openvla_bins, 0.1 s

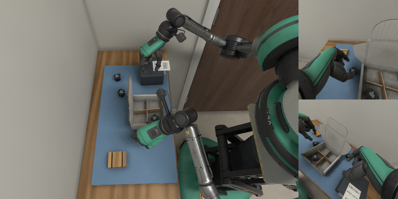R 6 -125 807, 3 71 70, -96 22 -19, 21, tips 15 22 124, 16 72 125, 7 43 74, -10 40 66, -21 39 59. L -32 123 736, -25 16 95, 82 -48 30, 24, tips 15 -20 124, 15 -74 126, 6 -43 74, -10 -41 66, -21 -39 60. Base. Camera 799, 1 -50 -87

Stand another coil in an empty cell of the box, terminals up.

128 122 129 129 132 132 56 128 128 128 128 128 128 128 128 128 128 128 128 128 128 128 127 130 133 129 126 125 64 128 128 128 128 128 128 128 128 128 128 128 128 128 128 128 128 128 128
